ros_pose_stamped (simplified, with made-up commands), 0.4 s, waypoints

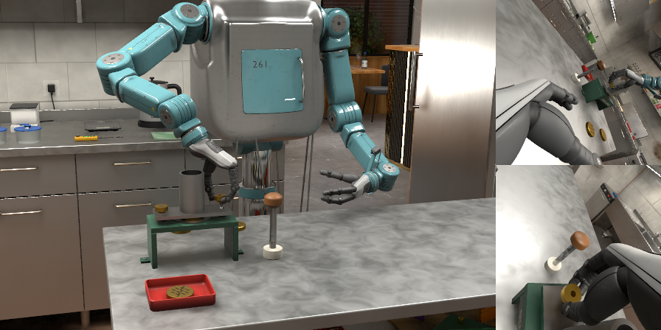R 494 -304 146, 0 0 -100, 72 70 0, 21, tips 14 25 124, 22 62 126, 4 59 125. L 325 70 97, -37 -92 13, -87 39 31, 96, tips 15 12 123, 21 -106 124, 4 -106 125. Base. Camera 1804 -780 556, -90 37 -23, 38 92 1
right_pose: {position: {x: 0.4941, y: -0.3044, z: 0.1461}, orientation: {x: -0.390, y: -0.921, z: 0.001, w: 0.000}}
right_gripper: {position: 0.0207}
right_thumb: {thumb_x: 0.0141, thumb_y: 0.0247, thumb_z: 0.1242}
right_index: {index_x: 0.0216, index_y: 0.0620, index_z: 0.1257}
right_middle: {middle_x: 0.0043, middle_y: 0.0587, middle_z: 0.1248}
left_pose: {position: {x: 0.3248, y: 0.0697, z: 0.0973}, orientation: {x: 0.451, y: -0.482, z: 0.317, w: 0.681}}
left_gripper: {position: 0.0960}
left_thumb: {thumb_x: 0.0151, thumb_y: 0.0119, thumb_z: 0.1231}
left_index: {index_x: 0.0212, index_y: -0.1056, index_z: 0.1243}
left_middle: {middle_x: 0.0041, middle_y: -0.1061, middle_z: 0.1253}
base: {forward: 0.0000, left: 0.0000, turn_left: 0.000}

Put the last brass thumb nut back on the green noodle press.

right_pose: {position: {x: 0.4931, y: -0.3035, z: 0.1360}, orientation: {x: -0.582, y: -0.813, z: 0.004, w: 0.002}}
right_gripper: {position: 0.0053}
right_thumb: {thumb_x: 0.0181, thumb_y: 0.0422, thumb_z: 0.1201}
right_index: {index_x: 0.0206, index_y: 0.0495, index_z: 0.1219}
right_middle: {middle_x: 0.0042, middle_y: 0.0561, middle_z: 0.1240}
left_pose: {position: {x: 0.3257, y: 0.0696, z: 0.0969}, orientation: {x: 0.451, y: -0.482, z: 0.316, w: 0.681}}
base: {forward: 0.0001, left: -0.0001, turn_left: 0.000}
